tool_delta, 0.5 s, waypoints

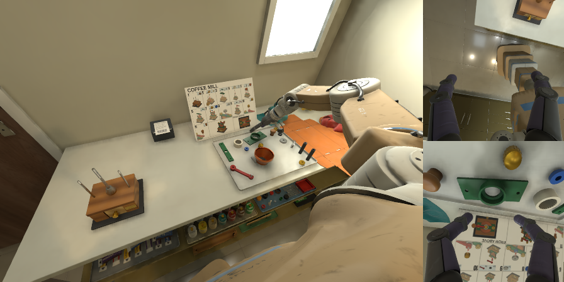R 256 512 674, -28 85 44, -83 0 -55, 72, tips 0 -45 146, 0 44 146. L -421 157 -18, 0 100 0, 81 0 58, 126, tips 0 75 146, 0 -74 147. Base. Head -36 42. Camera 593, 0 67 74, 100 0 0

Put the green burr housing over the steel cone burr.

R502497500500500500499t500500500i500501500 L499503499500500500500 B500500500
